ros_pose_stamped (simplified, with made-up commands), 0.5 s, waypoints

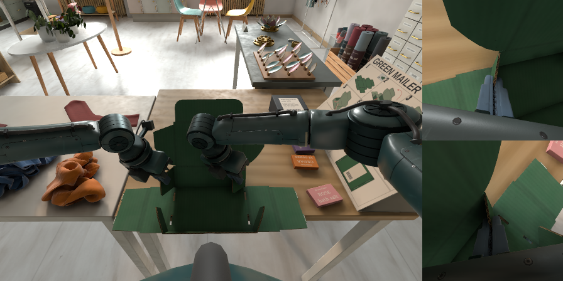R 463 -74 51, 7 -43 -90, -58 -75 32, 2. L 455 128 61, 16 -28 -94, -38 -90 21, 2. Base. Head 0 43. Camera 112 0 527, 73 0 -68, 0 -100 0
right_pose: {position: {x: 0.4631, y: -0.0737, z: 0.0511}, orientation: {x: 0.929, y: -0.293, z: 0.099, w: 0.202}}
right_gripper: {position: 0.0024}
left_pose: {position: {x: 0.4550, y: 0.1276, z: 0.0609}, orientation: {x: 0.969, y: -0.180, z: 0.107, w: 0.127}}
left_gripper: {position: 0.0023}
base: {forward: 0.0000, left: 0.0000, turn_left: 0.000}
head: {pan: 0.000, tilt: 0.752}

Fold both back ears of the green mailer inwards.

right_pose: {position: {x: 0.4583, y: -0.0992, z: 0.0580}, orientation: {x: 0.998, y: -0.008, z: 0.057, w: 0.006}}
right_gripper: {position: 0.0002}
left_pose: {position: {x: 0.4600, y: 0.1262, z: 0.0585}, orientation: {x: 0.972, y: -0.180, z: 0.064, w: 0.134}}
left_gripper: {position: 0.0004}
base: {forward: 0.0005, left: -0.0003, turn_left: 0.000}
